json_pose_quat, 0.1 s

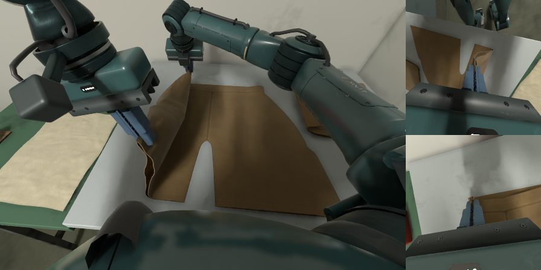R 687 -189 902, 42 -22 -88, -42 -91 2, 4. L 306 -4 1012, -11 -24 -96, 42 87 -26, 2. Base. Head -20 49. Camera 103 -26 1223, 62 -23 -75, -34 -94 0
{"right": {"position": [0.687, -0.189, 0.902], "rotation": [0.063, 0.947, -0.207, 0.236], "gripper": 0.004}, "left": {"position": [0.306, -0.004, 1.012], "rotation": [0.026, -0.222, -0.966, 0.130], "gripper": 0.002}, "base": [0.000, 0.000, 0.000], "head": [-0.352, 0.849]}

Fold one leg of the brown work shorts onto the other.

{"right": {"position": [0.686, -0.190, 0.902], "rotation": [0.062, 0.947, -0.208, 0.236], "gripper": 0.000}, "left": {"position": [0.306, -0.005, 1.012], "rotation": [0.026, -0.222, -0.966, 0.129], "gripper": 0.000}, "base": [-0.013, -0.028, -0.001], "head": [-0.352, 0.847]}
